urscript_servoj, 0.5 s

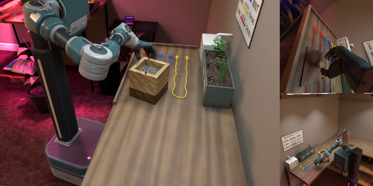R joints 78 24 -100 125 32 -60 34, 403 127 52, 37 -3 -93, 25 97 6, 39, tips 15 22 124, 21 75 125, 4 75 125, -12 76 122, -28 78 109. Torso joints 638. Base. Camera 765 -879 668, -29 74 -60, 93 37 0
servoj([1.3608, 0.4146, -1.7412, 2.1861, 0.5628, -1.0465, 0.5916])
rq_move(152)
set_thumb([0.015, 0.022, 0.124])
set_index([0.021, 0.075, 0.125])
set_middle([0.004, 0.075, 0.125])
set_ring([-0.012, 0.076, 0.122])
set_little([-0.028, 0.078, 0.109])
set_torso([0.638])
set_base([0.000, 0.000, 0.0000])

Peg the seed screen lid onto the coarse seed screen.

servoj([1.3182, 0.4113, -1.7781, 2.1571, 0.4913, -1.0235, 0.6129])
rq_move(145)
set_thumb([0.015, 0.019, 0.125])
set_index([0.021, 0.075, 0.126])
set_middle([0.004, 0.076, 0.125])
set_ring([-0.012, 0.075, 0.122])
